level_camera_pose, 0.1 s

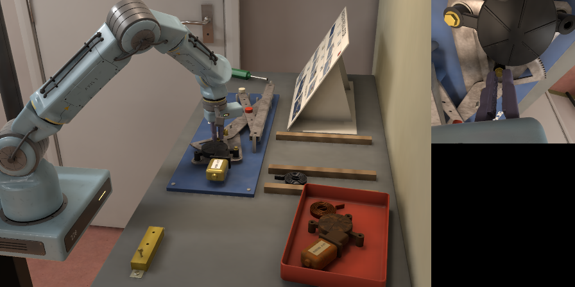R -25 672 1365, 0 100 0, -94 0 -35, 8. Base. Camera 727, -2 46 89, 100 4 0
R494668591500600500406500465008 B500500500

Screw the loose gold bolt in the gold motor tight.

R494668592501600500401501513000
